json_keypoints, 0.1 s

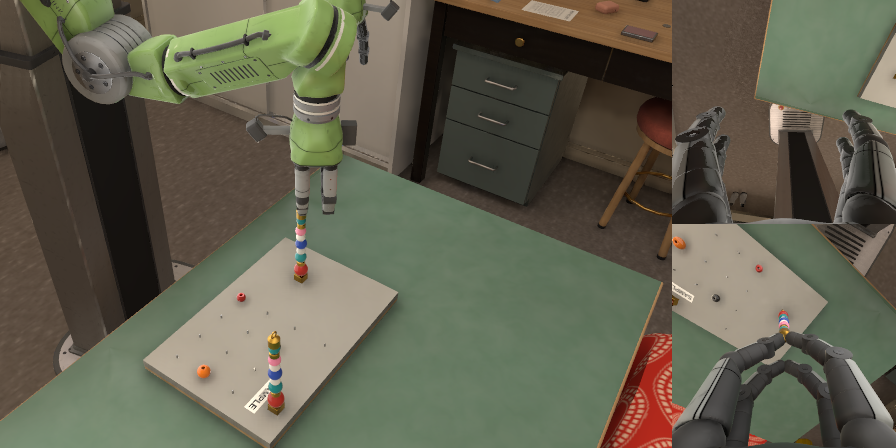R 441 -182 165, 0 0 -100, -40 91 0, 0, tips 17 -5 147, 18 10 147, -18 5 146, -18 -5 146. L 372 112 223, 0 0 -100, 0 -100 0, 126, tips 18 74 147, 18 -74 147, -18 -74 147, -18 74 147. Base. Camera 699 -861 726, -24 73 -63, 94 34 4
{"right": {"points": [441.2, -182.8, 285.2, 444.8, -191.5, 165.1, 436.7, -173.2, 165.2], "thumb": [17.2, -5.4, 146.7], "index": [18.4, 9.8, 147.2], "middle": [-18.4, 5.4, 146.0], "ring": [-18.4, -4.9, 146.1]}, "left": {"points": [371.9, 111.6, 343.4, 371.8, 38.6, 223.4, 371.7, 184.7, 223.4], "thumb": [18.4, 74.0, 146.6], "index": [18.4, -74.1, 146.5], "middle": [-18.4, -74.1, 146.5], "ring": [-18.4, 74.1, 146.5]}, "base": [0.0, 0.0, 0.000]}

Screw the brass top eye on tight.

{"right": {"points": [441.8, -183.9, 285.5, 445.2, -192.9, 165.5, 438.1, -174.2, 165.6], "thumb": [18.3, 12.6, 136.7], "index": [18.4, -19.2, 131.2], "middle": [-18.4, -19.6, 131.0], "ring": [-18.4, 20.1, 131.1]}, "left": {"points": [372.3, 111.6, 343.2, 372.2, 38.5, 223.3, 372.2, 184.6, 223.2]}, "base": [-0.2, 0.1, 0.000]}
